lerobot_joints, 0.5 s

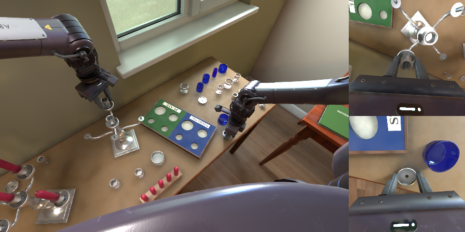R joints 81 60 -122 92 -50 -6 -106, 420 -356 794, 0 0 -100, 74 -67 0, 46. L joints 116 17 -135 82 -57 29 -159, 566 146 1009, 0 0 -100, -74 67 0, 35. Torso joints 800. Base. Camera 126 -18 1498, 54 -13 -83, -23 -97 0
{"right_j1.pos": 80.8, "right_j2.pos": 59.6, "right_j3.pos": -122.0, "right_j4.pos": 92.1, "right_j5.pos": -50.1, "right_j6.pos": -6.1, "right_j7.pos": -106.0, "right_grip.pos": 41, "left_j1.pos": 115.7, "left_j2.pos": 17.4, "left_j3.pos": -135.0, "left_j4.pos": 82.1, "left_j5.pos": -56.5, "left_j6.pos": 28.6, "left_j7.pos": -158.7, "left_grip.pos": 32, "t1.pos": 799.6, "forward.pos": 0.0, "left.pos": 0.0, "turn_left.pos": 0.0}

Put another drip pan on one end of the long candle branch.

{"right_j1.pos": 80.8, "right_j2.pos": 59.7, "right_j3.pos": -122.0, "right_j4.pos": 92.1, "right_j5.pos": -50.1, "right_j6.pos": -6.1, "right_j7.pos": -106.0, "right_grip.pos": 33, "left_j1.pos": 110.4, "left_j2.pos": 20.4, "left_j3.pos": -125.8, "left_j4.pos": 79.3, "left_j5.pos": -65.7, "left_j6.pos": 23.8, "left_j7.pos": -118.3, "left_grip.pos": 32, "t1.pos": 799.7, "forward.pos": 0.0, "left.pos": 0.0, "turn_left.pos": 0.0}
